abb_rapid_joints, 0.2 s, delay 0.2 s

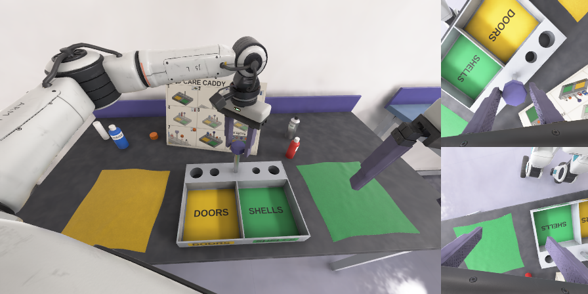R joints 125 55 -104 116 -66 95 -121, 379 -240 279, 0 0 -100, 0 100 0, 128. L joints 94 22 -88 86 -86 94 -137, 494 80 177, 0 0 -100, 35 94 0, 58. Torso joints 390. Base. Head 18 46. Camera 146 25 540, 66 21 -72, 31 -95 0
T_ROB_R: MoveAbsJ [125.3,55.4,-104.2,115.6,-65.8,95.4,-121.2], vmax, fine, tool0;
T_ROB_R: g_MoveTo 128.0;
T_ROB_L: MoveAbsJ [94.2,22.1,-88.3,85.6,-86.4,93.6,-136.9], vmax, fine, tool0;
T_ROB_L: g_MoveTo 58.1;
Set_torso [389.8];
Set_base [0.0,0.0,0.0];
Set_head [17.9,46.0];

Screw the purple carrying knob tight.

T_ROB_R: MoveAbsJ [125.5,55.3,-104.1,115.3,-65.6,95.7,-121.3], vmax, fine, tool0;
T_ROB_L: MoveAbsJ [95.2,22.0,-89.4,85.5,-85.5,93.0,-89.2], vmax, fine, tool0;
Set_torso [387.3];
Set_base [-0.1,0.0,0.0];
